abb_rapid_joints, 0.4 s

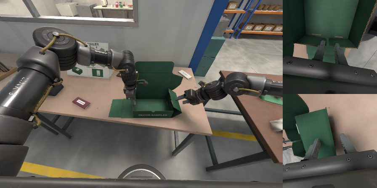R joints 93 56 -111 113 -36 -5 -33, 537 -248 91, 34 48 -81, 1 -86 -50, 56. L joints 102 6 -119 86 -60 17 -103, 535 59 84, -5 -7 -100, -100 9 5, 26. Torso joints 712. Base. Head 1 48. Camera 124 1 607, 67 1 -74, 2 -100 0
T_ROB_R: MoveAbsJ [92.6,55.8,-111.4,112.8,-35.9,-5.3,-32.9], vmax, fine, tool0;
T_ROB_R: g_MoveTo 56.2;
T_ROB_L: MoveAbsJ [101.7,5.7,-118.6,86.1,-59.9,17.2,-103.2], vmax, fine, tool0;
T_ROB_L: g_MoveTo 26.2;
Set_torso [712.0];
Set_base [0.0,0.0,0.0];
Set_head [0.9,48.1];

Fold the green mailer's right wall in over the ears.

T_ROB_R: MoveAbsJ [95.4,44.1,-113.1,114.2,-43.8,-14.4,-22.5], vmax, fine, tool0;
T_ROB_R: g_MoveTo 52.2;
T_ROB_L: MoveAbsJ [100.0,5.4,-119.6,84.7,-59.0,16.5,-104.2], vmax, fine, tool0;
T_ROB_L: g_MoveTo 29.8;
Set_torso [714.6];
